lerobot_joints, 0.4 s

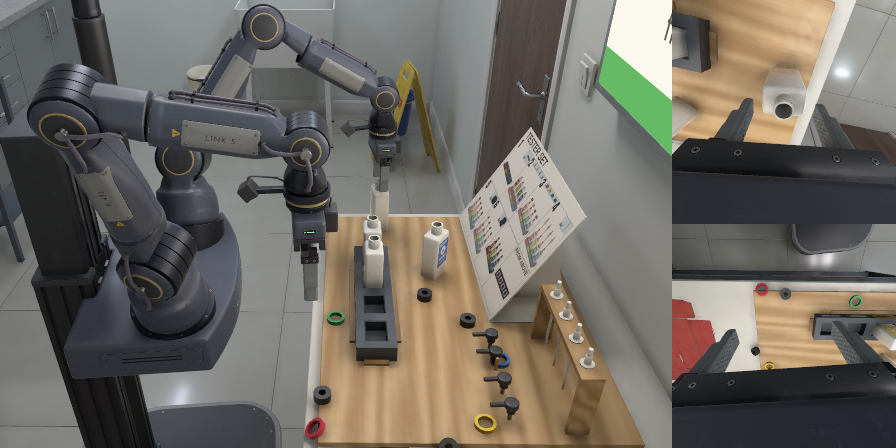R joints 19 -9 15 107 -18 80 -2, 320 -310 311, 0 0 -100, 0 100 0, 110. L joints -4 35 -10 85 -16 60 6, 525 266 154, 0 0 -100, -4 100 0, 70. Torso joints 539. Base. Camera 292 -1119 907, 7 84 -53, 100 -9 0
{"right_j1.pos": 19.4, "right_j2.pos": -8.8, "right_j3.pos": 14.7, "right_j4.pos": 107.5, "right_j5.pos": -18.0, "right_j6.pos": 79.8, "right_j7.pos": -1.8, "right_grip.pos": 100, "left_j1.pos": -3.9, "left_j2.pos": 35.2, "left_j3.pos": -10.5, "left_j4.pos": 84.8, "left_j5.pos": -16.1, "left_j6.pos": 59.8, "left_j7.pos": 5.8, "left_grip.pos": 64, "t1.pos": 539.4, "forward.pos": 0.0, "left.pos": 0.0, "turn_left.pos": 0.0}

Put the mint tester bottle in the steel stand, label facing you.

{"right_j1.pos": 19.4, "right_j2.pos": -8.8, "right_j3.pos": 14.7, "right_j4.pos": 107.5, "right_j5.pos": -18.0, "right_j6.pos": 79.8, "right_j7.pos": -1.8, "right_grip.pos": 100, "left_j1.pos": -2.5, "left_j2.pos": 38.8, "left_j3.pos": -10.8, "left_j4.pos": 86.5, "left_j5.pos": -16.3, "left_j6.pos": 54.4, "left_j7.pos": 5.9, "left_grip.pos": 39, "t1.pos": 539.4, "forward.pos": 0.1, "left.pos": 0.0, "turn_left.pos": 0.0}
